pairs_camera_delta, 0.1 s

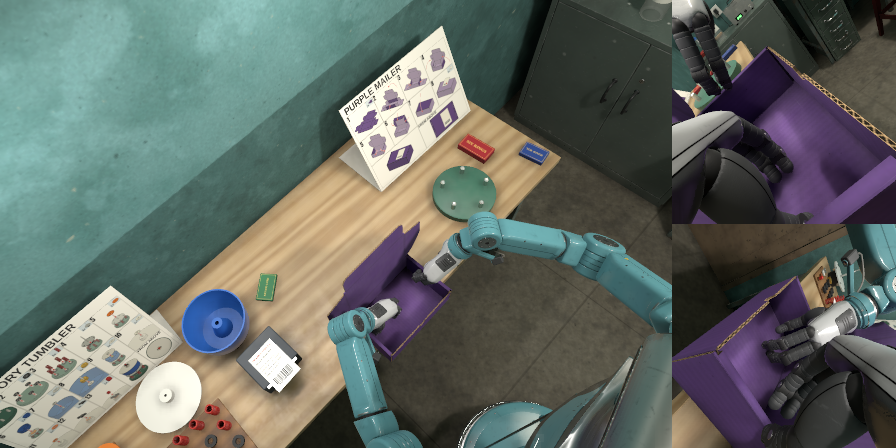R 237 123 1239, -18 14 97, -73 65 -23, 14, tips 13 32 123, 21 59 124, 5 61 124. L 132 262 1261, 13 45 88, -69 68 -25, 43, tips 16 -18 124, 21 -76 125, 4 -77 125. Base. Camera 2067, -11 -45 -89

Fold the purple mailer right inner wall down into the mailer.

R: position x=-5 y=-7 z=-28 rotation rx=-9.3 ry=+8.5 rz=+6.2 grip=+9 thumb thumb_x=+1 thumb_y=-3 thumb_z=+1 index index_x=+0 index_y=+6 index_z=+1 middle middle_x=+0 middle_y=+4 middle_z=+0 | L: position x=+1 y=+11 z=+11 rotation rx=-1.0 ry=+0.1 rz=+0.2 grip=+1 thumb thumb_x=-1 thumb_y=+0 thumb_z=+1 index index_x=+1 index_y=-1 index_z=+1 middle middle_x=+0 middle_y=+0 middle_z=+1
